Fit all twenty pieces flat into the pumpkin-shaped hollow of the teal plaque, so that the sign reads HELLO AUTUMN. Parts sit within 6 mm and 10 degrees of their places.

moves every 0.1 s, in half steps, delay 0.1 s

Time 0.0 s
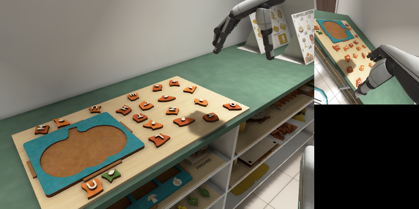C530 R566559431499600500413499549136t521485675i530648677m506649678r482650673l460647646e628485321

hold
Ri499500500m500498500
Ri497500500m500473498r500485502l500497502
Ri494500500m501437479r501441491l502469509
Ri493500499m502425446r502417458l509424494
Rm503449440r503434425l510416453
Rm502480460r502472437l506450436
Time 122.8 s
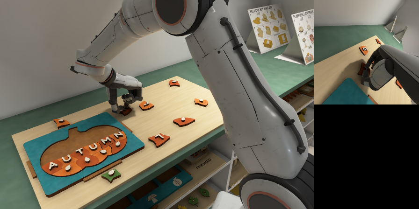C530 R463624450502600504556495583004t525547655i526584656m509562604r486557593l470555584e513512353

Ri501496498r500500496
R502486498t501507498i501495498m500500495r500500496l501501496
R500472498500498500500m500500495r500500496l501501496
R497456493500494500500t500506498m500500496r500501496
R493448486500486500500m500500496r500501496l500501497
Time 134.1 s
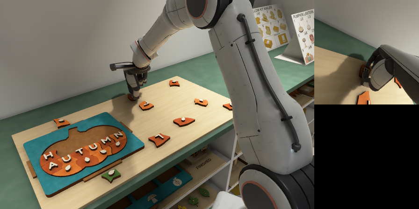C530 R469623480497600506467493594008t525546655i525588657m509562605r486557593l469555585e528513364

Ri501495500
Rt500503500i500495500
Rt500502500i500495500
Rt500499500i500499500
Rt500501498i500498498l501500499
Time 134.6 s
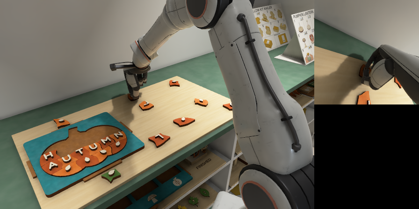C530 R469623480497600506467493594001t525550655i526582658m509562605r486557593l469555585e528513364

Rt500503497i501496497m500500496r500501497l501501497
R502496498t501505498i501494497r500500496l501501496
R502484498m500500495r500500496l501501496
R501472496t500506498m500500495r499500496l501501496
R497456493500496500500r499500496l501501497
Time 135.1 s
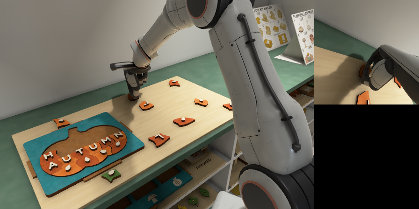C530 R469622480497600506467493594001t525549655i526581656m509562601r486557589l470556581e528513364

R495448487498492498500m500500496r500501496l500501497
R487450475493484496500m500500496r500501496l500500497
R476466458483474492500m500500496r500501496l500501497
R462482439474460487500m500500496r500501496l500501497
R449494420471448482500
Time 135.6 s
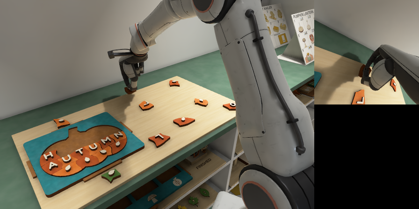C530 R465611473501600498453502588001t525549655i526581657m509562593r486558582l469558575e528510361

R443498400484440490500m500501497r499502498l500501498
R443498390499436504500
R452498394507440514500
R459500402509444518500
R464500407506448520500
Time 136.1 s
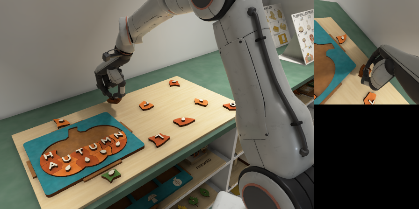C530 R451611446506600498413506549001t525549655i526581657m509563589r485560580l469559573e529505352

R462500406502448519500
R457502399499442514500
R453502390498436510500
R450500386497432505500
R449502381495430503500
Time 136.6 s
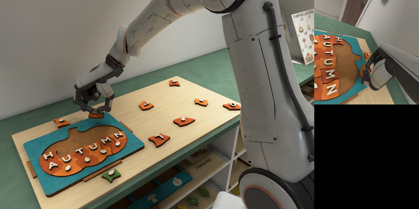C530 R438611419494600502400494497001t525549655i526581657m509563589r485560580l469559573e528504348

R451508382494430501500
R454514388496434499500
R462520408496446499500
R475524434496460499500
R489522463496478499500
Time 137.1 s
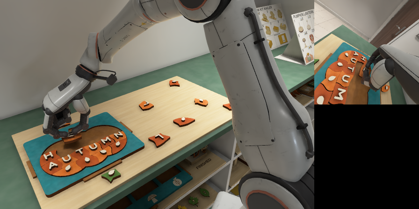C530 R425614391494600498418494442001t525549655i526581657m509563589r485560580l469559573e518508349

R497516485496492501500
hold
R502502500498500500500
hold
hold
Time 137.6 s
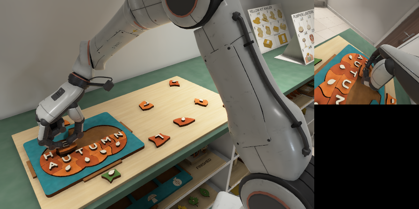C530 R424617388494600496423493437001t525549655i526581657m509563589r485560580l469559573e517509350

hold
hold
R502500500
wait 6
R502500500500496500500
R502502500501492496500
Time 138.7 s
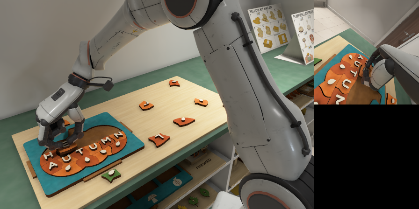C530 R424617388495600496423493437001t525549655i526581657m509563589r485560580l469559573e517509350

R500504500499490494500
R498504500499488494500
R498504500499490494500
R498506500
R500508500
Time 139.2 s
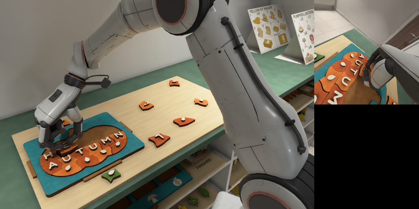C530 R424619388500600495429497430001t525549655i526581657m509563589r485560580l469559573e512513353

R502510498
R503508496t500507496i501495498m500501500r500501499
R501506494
R499504494
R501502496
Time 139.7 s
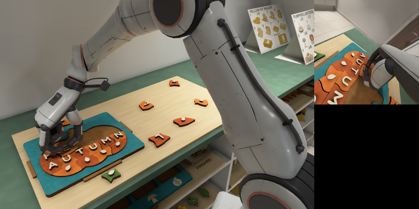C530 R424621387500600495428497430001t525550654i526582657m509564589r486561579l469559572e512513353

hold
hold
hold
Rt500503499i500497499
Rt501500500i500499500
Rt500499500i500501500
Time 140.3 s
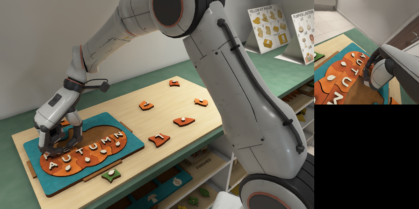C530 R424622387500600495428497430002t524550654i526582657m509564589r486561579l469559572e512513353

Rt500498500i500502500
Rt500497500i500503500
Rt500499500i500503500m500499502r500499502l500499502
Rm500499508r500496504l500500504
Rm500497510r500498508l501497507
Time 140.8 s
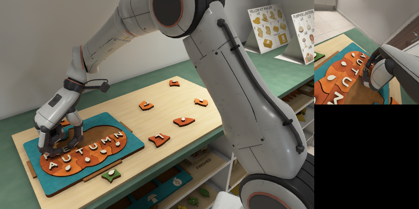C530 R424622387500600495428497430005t525547654i526585657m509563591r486560581l468559574e512513353

Rm500499510r500499505l501499504
Rm500500507r500500503l501498506
Rm500500503r500500503l501498504
Rm500500503l501498504
Rr500500503l501500502
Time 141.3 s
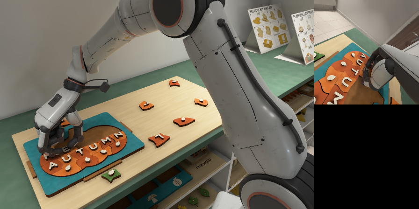C530 R424622387500600495428497430004t525548654i526586657m509561603r486557589l469555582e512513353

R500492498t500495500i499505499r500500503
R502484498t499492500i498508499r500500503l500500501
R506472499500502500500t500493500r500500503
R516464503500506500500t500496500
R538462506502518502500
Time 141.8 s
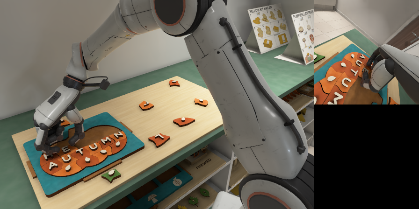C530 R424619387500600495428497431015t524541654i524593656m509561605r486557593l469555584e513512352

R569470510502532502500
R599480516502544502500
R616490522500552500500
R624498523500554500500
R626502524502554500500
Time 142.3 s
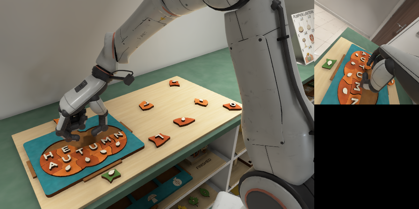C530 R448612392497600496407496463017t524539654i524594656m509561605r486557594l469555585e536498337

R624500523502554498500
R626500524502554498500
R624504523502552498500
R619512525503552496500
R604522521503546495500
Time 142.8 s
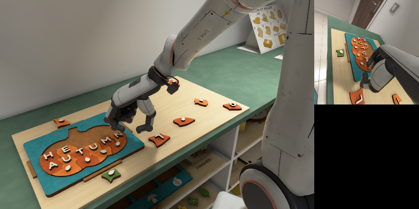C530 R478612398494600499401494508017t524539654i524594656m509561605r486557594l469555585e549494321

R580532517501534496500
R551534510501520496500
R525526507
R507516504501502496500
hold
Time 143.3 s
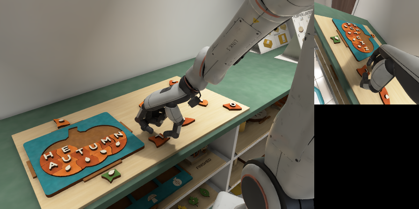C530 R498620403495600501407495536017t524539654i524594656m509561605r486557594l469555585e552494315

hold
hold
R500500500
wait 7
R498500500
hold
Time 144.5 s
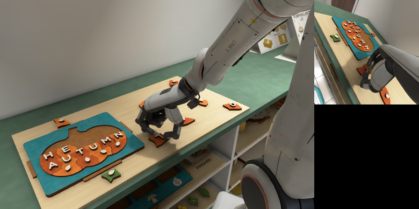C530 R497621403496600501407496536017t524539654i524594656m509561605r486557594l469555585e552494315

hold
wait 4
R501502504
R503506507
R503508505
R502508500
